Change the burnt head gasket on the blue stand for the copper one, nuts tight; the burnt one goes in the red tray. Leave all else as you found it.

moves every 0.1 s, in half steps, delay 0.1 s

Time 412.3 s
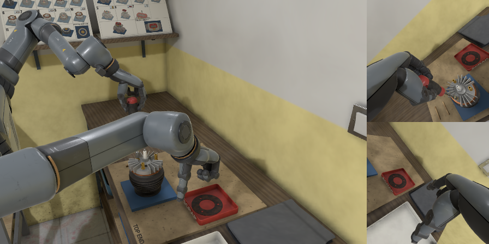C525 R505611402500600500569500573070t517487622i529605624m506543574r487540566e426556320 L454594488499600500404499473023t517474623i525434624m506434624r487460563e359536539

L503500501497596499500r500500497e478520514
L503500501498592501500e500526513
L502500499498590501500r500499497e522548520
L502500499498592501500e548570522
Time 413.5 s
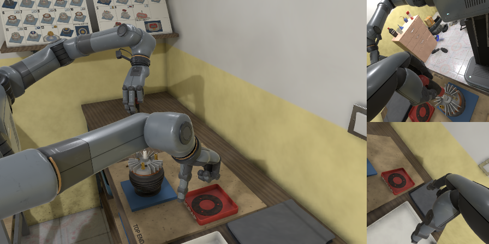C525 R505612402500600500569500573070t517487622i529605624m506543574r487540566e426556320 L454594488500600500516500599023t517474623i525434624m506434624r487458557e380560542

Lt500489498i500505499m500505499
L500500500503498501500t500497500i500502500m500502500
L500500500503486501500t500501500i500499500m500499500e488490504
L500500500500448500500t500501500i500499500
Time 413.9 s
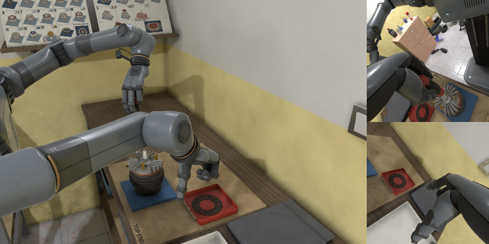C525 R505611402500600500569500573070t517487622i529605624m506543574r487540566e426556320 L454594488500600500515500599024t517474624i525434625m506434625r487458557e380560542

L498500501500410500500t501501500i500498500m500498500e419476527
L496500505502392499500t501502500i500497500m500498500
L496498502501388497500t501506500i501493500m500493500r500501502
L499498498499394498500t500505500m500493500r500501505e426456501
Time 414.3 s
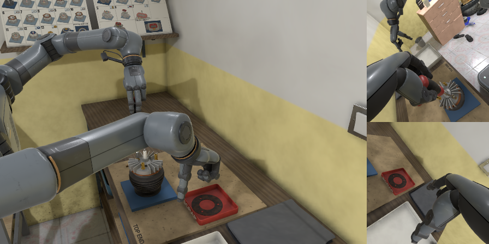C525 R505611403499600500569500573070t517487622i529605624m506543574r487540566e426556320 L454594489499600501460498592028t517476624i525432625m506432625r487458557e367555546

L500498496499402498500m500495500r500502506
L503498496501406497500i500498500r500501506
L501500497501406497500r500501505
L500500500501404497500r500500503e514476488
